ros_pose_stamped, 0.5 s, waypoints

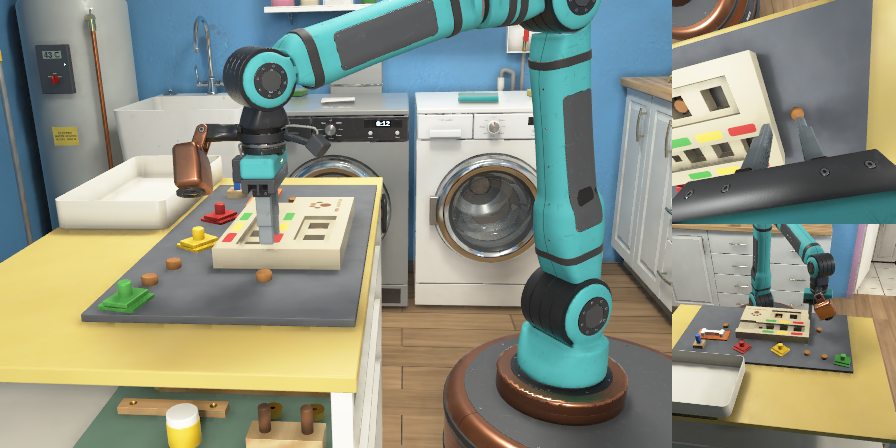R 599 320 81, 0 -1 -100, 4 100 -1, 34. Camera 434 1238 385, 7 -95 -30, -100 -6 -3
pose: {position: {x: 0.5987, y: 0.3195, z: 0.0815}, orientation: {x: -0.018, y: -1.000, z: 0.005, w: 0.002}}
gripper: {position: 0.0342}

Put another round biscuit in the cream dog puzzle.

pose: {position: {x: 0.6069, y: 0.3415, z: 0.0668}, orientation: {x: -0.019, y: -1.000, z: -0.001, w: 0.000}}
